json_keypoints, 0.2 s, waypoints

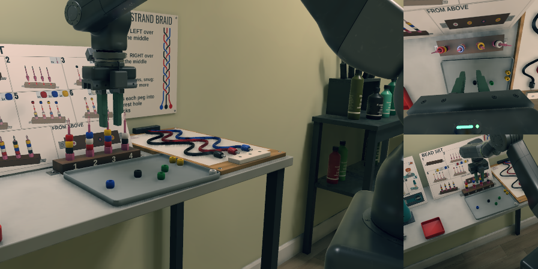R 693 -91 115, 1 0 -100, -27 -96 0, 25. Camera 96 579 272, 47 -86 -20, -88 -48 3
{"arm": {"points": [692.0, -90.4, 235.0, 698.9, -69.1, 115.0, 686.6, -112.6, 115.1]}}

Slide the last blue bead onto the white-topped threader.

{"arm": {"points": [636.7, -24.7, 196.7, 642.9, -2.8, 76.7, 630.6, -46.3, 76.7]}}
